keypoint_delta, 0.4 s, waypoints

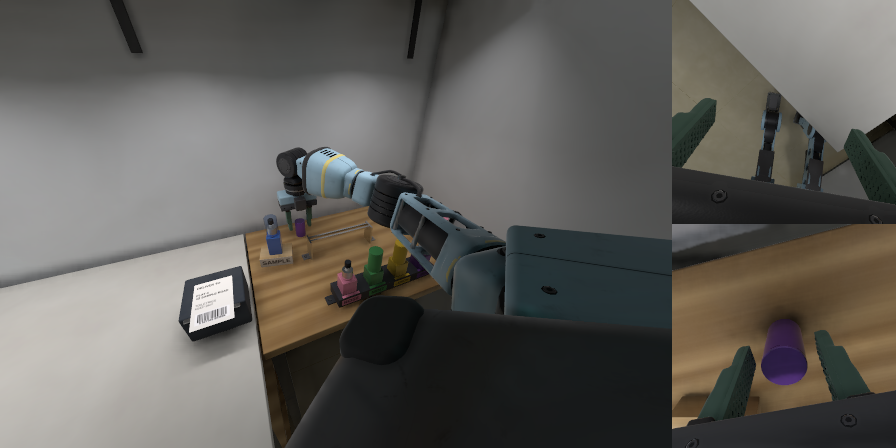R -119 419 610, -1 100 0, 92 0 39, 52. L -330 188 -35, 0 100 0, 54 0 84, 110. Head -57 34. Camera 460, 0 57 82, 100 0 0

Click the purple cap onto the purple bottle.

R500500500544500519457499482 L500500500499500501501500500 E500500
